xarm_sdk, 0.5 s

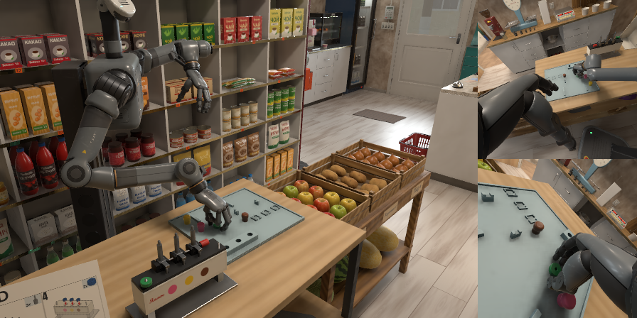R 378 -392 886, -1 1 -100, 79 -61 -1, 36, tips 16 21 123, 26 73 124, 6 72 125, -13 40 66. L 320 -34 1219, -37 -12 -92, -69 69 19, 96, tips 17 13 122, 29 -106 123, 6 -107 125, -18 -107 121. Base. Camera 262 -1511 1616, 16 90 -40, 99 -17 0
right.set_servo_cartesian([377.5, -392.2, 886.3, -179.2, -0.3, 52.4])
right.set_gripper_position(316)
right.move_thumb(16.5, 20.6, 123.3)
right.move_index(25.9, 73.1, 124.5)
right.move_middle(5.6, 72.4, 124.7)
right.move_ring(-13.1, 40.1, 66.4)
left.set_servo_cartesian([319.9, -34.4, 1219.5, 168.5, -19.5, -131.1])
left.set_gripper_position(850)
left.move_thumb(16.9, 12.6, 122.0)
left.move_index(29.1, -106.0, 123.5)
left.move_middle(5.6, -106.9, 124.6)
left.move_ring(-18.0, -107.0, 121.0)
base.move(0.0, 0.0, 0.0)

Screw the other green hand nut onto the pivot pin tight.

right.set_servo_cartesian([377.6, -392.2, 883.1, -179.2, -0.3, 52.5])
right.set_gripper_position(185)
right.move_thumb(16.8, 27.2, 123.3)
right.move_index(25.7, 66.3, 124.5)
right.move_middle(5.6, 62.5, 124.6)
right.move_ring(-13.3, 40.4, 66.1)
left.set_servo_cartesian([319.8, -34.6, 1219.5, 168.5, -19.5, -131.1])
